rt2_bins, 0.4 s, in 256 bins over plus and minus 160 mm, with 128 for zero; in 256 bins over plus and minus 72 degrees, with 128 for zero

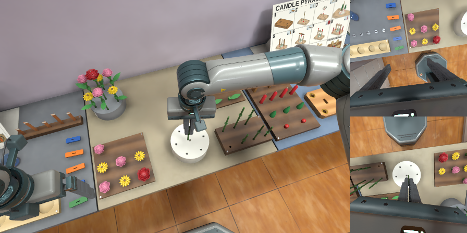R 567 -24 170, -1 1 -100, 26 97 1, 5. L 442 355 245, 0 0 -100, 0 -100 0, 128. Base. Camera 298 90 793, 47 -12 -88, -29 -96 -2

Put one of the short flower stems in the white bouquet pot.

0 135 146 123 128 128 128 255 128 128 128 128 128 128 0 128 128 128
